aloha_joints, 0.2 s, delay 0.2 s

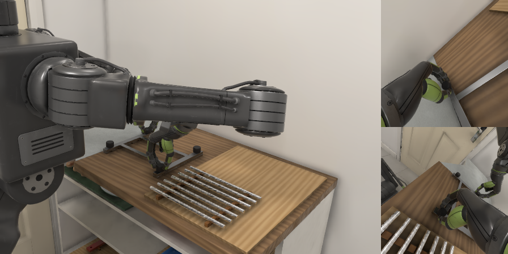R joints 84 46 -104 111 103 -43 -40, 381 -79 35, 0 -1 -100, -7 100 -1, 18, tips 15 31 124, 23 64 125, 6 64 125, -10 40 58, -21 40 53. L joints 87 40 -107 100 47 -56 74, 548 153 32, -1 1 -100, -100 7 1, 18, tips 15 -29 124, 24 -62 125, 6 -63 125, -10 -40 60, -21 -39 54. Torso joints 406. Base. Camera -285 -731 524, 72 59 -37, 65 -76 4
[1.517, 0.697, -1.872, 1.747, 0.815, -0.982, 1.298, 0.19, 0.015, -0.029, 0.124, 0.024, -0.062, 0.125, 0.006, -0.063, 0.125, -0.010, -0.040, 0.060, -0.021, -0.039, 0.054, 1.469, 0.797, -1.822, 1.931, 1.795, -0.753, -0.694, 0.19, 0.015, 0.031, 0.124, 0.023, 0.064, 0.125, 0.006, 0.064, 0.125, -0.010, 0.040, 0.058, -0.021, 0.040, 0.053, 0.406, 0.000, 0.000, 0.000]

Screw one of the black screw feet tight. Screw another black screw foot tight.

[1.585, 0.757, -1.965, 1.649, 1.219, -0.590, 0.537, 0.04, 0.016, -0.042, 0.121, 0.023, -0.055, 0.123, 0.005, -0.056, 0.122, -0.011, -0.042, 0.056, -0.021, -0.040, 0.052, 1.528, 0.845, -1.923, 2.088, 1.326, -0.608, 0.031, 0.04, 0.016, 0.041, 0.121, 0.023, 0.058, 0.124, 0.006, 0.059, 0.123, -0.011, 0.042, 0.056, -0.021, 0.041, 0.051, 0.406, 0.000, 0.000, 0.000]
